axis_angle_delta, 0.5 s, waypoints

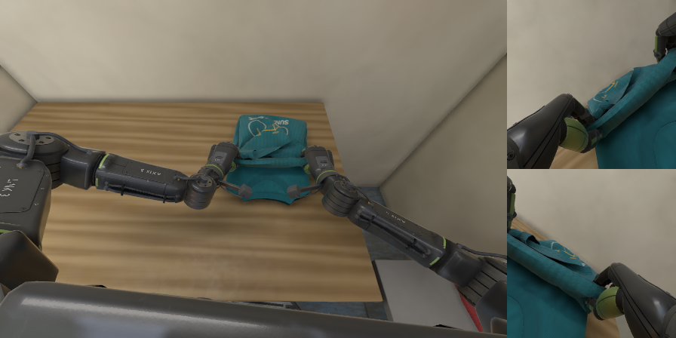R 519 -114 86, 50 14 -85, 85 12 52, 1, tips 13 41 123, 20 57 126, 5 58 127, -13 50 122, -28 50 109. L 504 104 92, 50 -12 -86, -85 11 -52, 0, tips 20 -34 124, 22 -52 126, 5 -48 126, -13 -47 121, -28 -49 109. Base. Head 6 54. Camera 96 7 625, 58 6 -81, 10 -100 0

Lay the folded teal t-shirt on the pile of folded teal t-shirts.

right position: -0.8 -0.1 -0.6; rotation: -0.28 0.96 -0.02 2.8; gripper: 0.0; thumb: 0.8 3.7 -2.3; index: -0.1 -2.5 -1.2; middle: 0.0 -1.7 -0.9; ring: 0.0 0.0 0.0; little: 0.0 0.0 0.0
left position: -0.8 -0.1 -0.9; rotation: 0.23 0.97 0.04 2.6; gripper: 0.0; thumb: 0.1 -4.3 -2.4; index: -0.4 2.8 -1.4; middle: 0.0 1.3 -0.8; ring: 0.0 0.0 0.0; little: 0.0 0.0 0.0
base: 0.0 0.0 0.0
